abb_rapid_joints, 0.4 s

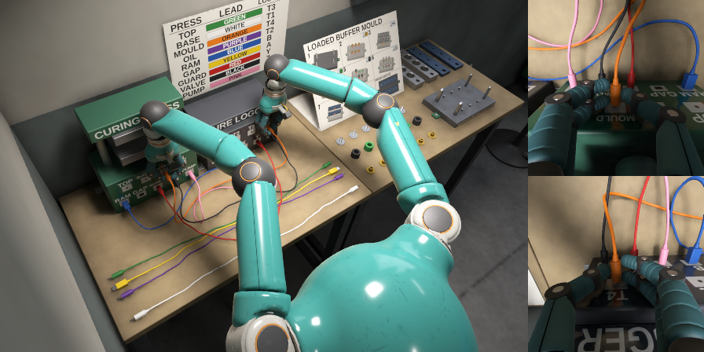R joints 125 53 -82 61 101 -93 -56, 658 -190 101, 2 1 -100, -3 100 1, 12, tips 0 -15 145, 12 14 146, -12 14 146. L joints 145 -4 123 61 72 87 63, 656 168 103, 3 0 -100, 5 100 0, 12, tips 0 15 145, 12 -15 146, -12 -15 146. Torso joints 342. Base. Camera -78 385 1025, 50 -38 -78, -56 -83 5
T_ROB_R: MoveAbsJ [125.3,52.7,-82.1,60.6,100.9,-92.5,-56.0], vmax, fine, tool0;
T_ROB_R: g_MoveTo 11.5;
T_ROB_R: Set_thumb [0.0,-14.7,144.7];
T_ROB_R: Set_index [11.5,13.8,146.5];
T_ROB_R: Set_middle [-11.5,14.0,146.2];
T_ROB_L: MoveAbsJ [144.9,-3.6,123.2,61.3,72.0,87.2,63.4], vmax, fine, tool0;
T_ROB_L: g_MoveTo 12.4;
T_ROB_L: Set_thumb [0.0,14.6,145.2];
T_ROB_L: Set_index [11.5,-15.0,146.5];
T_ROB_L: Set_middle [-11.5,-14.7,146.2];
Set_torso [341.6];
Set_base [0.0,0.0,0.0];

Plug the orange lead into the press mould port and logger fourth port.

T_ROB_R: MoveAbsJ [125.4,53.6,-82.8,62.4,101.5,-91.9,-59.1], vmax, fine, tool0;
T_ROB_R: Set_thumb [0.0,-14.9,143.7];
T_ROB_R: Set_index [11.5,13.4,146.3];
T_ROB_R: Set_middle [-11.5,13.7,146.1];
T_ROB_L: MoveAbsJ [146.1,-4.0,125.2,63.5,70.8,86.0,59.1], vmax, fine, tool0;
T_ROB_L: g_MoveTo 14.3;
T_ROB_L: Set_thumb [0.0,16.2,145.3];
T_ROB_L: Set_index [11.5,-15.8,146.4];
T_ROB_L: Set_middle [-11.5,-15.5,146.1];
Set_base [-0.2,0.0,0.0];
